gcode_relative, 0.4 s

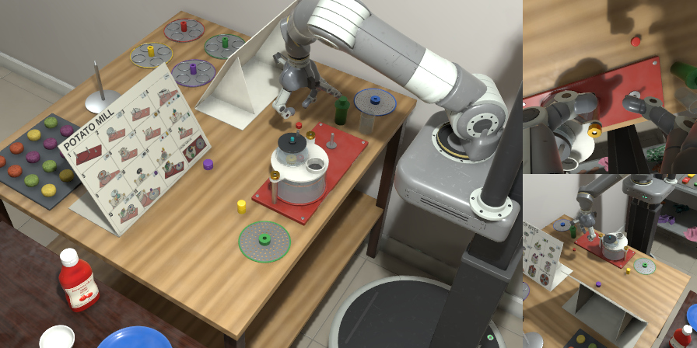R 551 -78 148, -2 -4 -100, -35 -93 5, 32, tips 0 -28 158, 30 124 157, 0 27 160, -30 125 157. Camera -149 1188 1373, 38 -58 -72, -84 -55 0

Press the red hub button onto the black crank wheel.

G91 G1 X30.8 Y-66.3 Z-42.7 A-0.3 B0.5 C10.4 S31.6
